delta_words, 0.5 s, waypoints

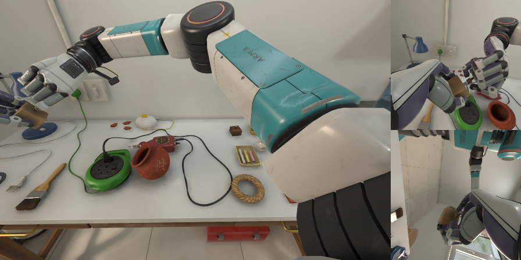R -362 161 319, -77 53 -35, 38 -6 -93, 9, tips 17 28 104, 18 68 106, 6 36 87, -9 31 79, -18 32 70. L -380 177 308, 64 70 33, 44 2 -90, 39, tips 15 -19 122, 21 -74 123, 4 -72 123, -12 -65 119, -28 -67 108. Camera 1201, 0 57 82, 100 0 0

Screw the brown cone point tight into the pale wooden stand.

R left 1 near 1 tipaway 10 ccw 7 tipleft 4 close 1t500500500i500500500m500500499r500500500l500500500 L right 0 close 15t503463486i499525494m501514496r500500500l500501500
